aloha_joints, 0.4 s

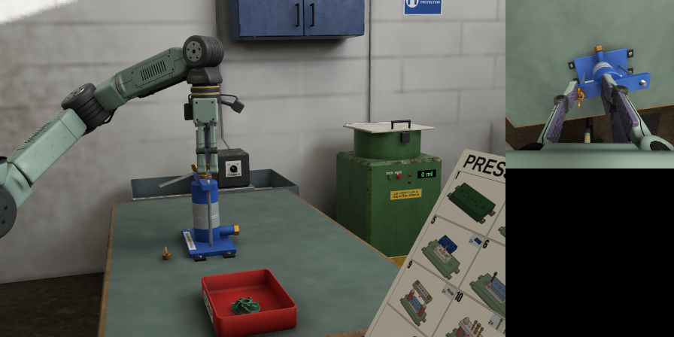R joints -53 121 73 86 59 107 -32, 708 21 176, -1 1 -100, -17 -99 0, 40. Torso joints 552. Base. Camera 582 -1113 370, 19 96 -18, 98 -20 -3
[-0.929, 2.107, 1.280, 1.497, 1.033, 1.866, -0.562, 0.34, 0.552, 0.000, 0.000, 0.000]

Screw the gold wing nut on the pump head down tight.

[-1.014, 2.089, 1.249, 1.572, 1.030, 1.856, -0.555, 0.25, 0.552, 0.000, 0.000, 0.000]
